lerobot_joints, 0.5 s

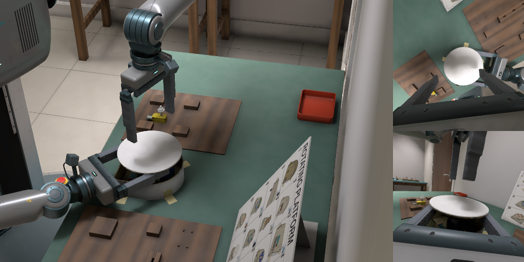R joints 48 46 -75 109 -5 12 -117, 586 1 67, 31 95 0, 95 -31 0, 114. L joints 103 19 -94 98 -78 89 -101, 579 22 159, 0 0 -100, 0 -100 0, 128. Torso joints 616. Base. Camera 1410 -853 1093, -48 61 -63, 79 61 -2
{"right_j1.pos": 48.4, "right_j2.pos": 45.5, "right_j3.pos": -74.7, "right_j4.pos": 109.1, "right_j5.pos": -5.2, "right_j6.pos": 12.2, "right_j7.pos": -117.2, "right_grip.pos": 89, "left_j1.pos": 103.3, "left_j2.pos": 18.6, "left_j3.pos": -93.5, "left_j4.pos": 97.8, "left_j5.pos": -77.6, "left_j6.pos": 89.0, "left_j7.pos": -101.3, "left_grip.pos": 100, "t1.pos": 615.5, "forward.pos": 0.0, "left.pos": 0.0, "turn_left.pos": 0.0}

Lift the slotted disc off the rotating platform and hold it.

{"right_j1.pos": 51.7, "right_j2.pos": 46.8, "right_j3.pos": -76.0, "right_j4.pos": 111.0, "right_j5.pos": -4.7, "right_j6.pos": 11.0, "right_j7.pos": -115.0, "right_grip.pos": 87, "left_j1.pos": 103.2, "left_j2.pos": 18.6, "left_j3.pos": -93.5, "left_j4.pos": 97.8, "left_j5.pos": -77.6, "left_j6.pos": 89.0, "left_j7.pos": -101.3, "left_grip.pos": 100, "t1.pos": 615.6, "forward.pos": -0.1, "left.pos": -0.1, "turn_left.pos": 0.0}
